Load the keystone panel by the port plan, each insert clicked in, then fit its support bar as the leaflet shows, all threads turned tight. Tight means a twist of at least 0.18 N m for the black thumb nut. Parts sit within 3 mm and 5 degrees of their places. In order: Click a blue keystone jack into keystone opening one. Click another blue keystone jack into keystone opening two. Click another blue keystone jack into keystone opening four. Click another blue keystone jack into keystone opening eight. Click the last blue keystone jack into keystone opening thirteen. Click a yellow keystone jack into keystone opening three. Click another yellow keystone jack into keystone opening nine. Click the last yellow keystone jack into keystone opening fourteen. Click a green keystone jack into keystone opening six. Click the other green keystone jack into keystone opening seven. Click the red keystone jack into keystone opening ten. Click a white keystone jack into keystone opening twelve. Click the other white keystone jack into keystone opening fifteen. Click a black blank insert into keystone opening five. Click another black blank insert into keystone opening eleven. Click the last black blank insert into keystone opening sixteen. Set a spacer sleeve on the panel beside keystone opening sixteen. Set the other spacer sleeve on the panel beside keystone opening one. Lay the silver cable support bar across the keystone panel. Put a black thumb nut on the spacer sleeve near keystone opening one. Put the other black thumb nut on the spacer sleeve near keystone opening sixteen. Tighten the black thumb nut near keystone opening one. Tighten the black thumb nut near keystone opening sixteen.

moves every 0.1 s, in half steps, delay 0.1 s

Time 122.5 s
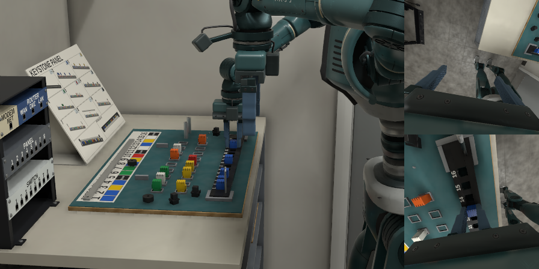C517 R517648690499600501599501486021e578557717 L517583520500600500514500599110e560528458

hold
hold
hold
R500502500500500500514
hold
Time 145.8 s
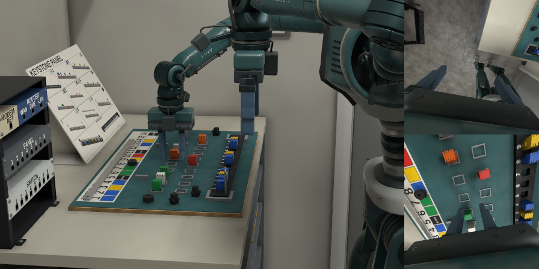C517 R474641640500600500599500486035e530559682 L517583520500600500514500599110e560528458

hold
R497500497
hold
hold
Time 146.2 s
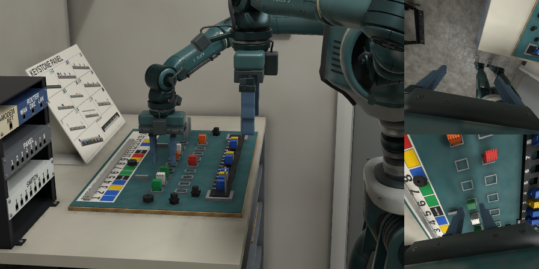C517 R472641637500600500599501486035e529559679 L517583520500600500514500599110e560528458

R499514503
R499528504
R499532503
R498528501
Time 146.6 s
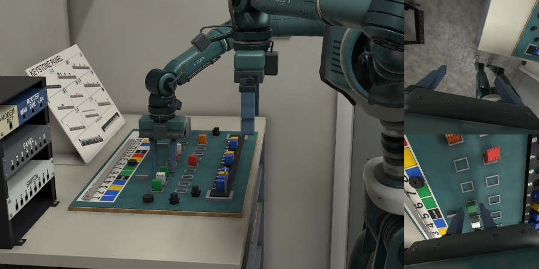C517 R472646638500600500599500486035e528562678 L517583520500600500514500599110e560528458

R500518500
R500506500
hold
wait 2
R500500500499500503465
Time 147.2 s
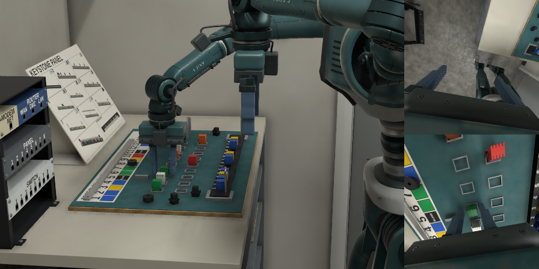C517 R472648638499600500599501486035e528563678 L517583520500600500514500599110e560528458

hold
R500500500500500500500
hold
hold
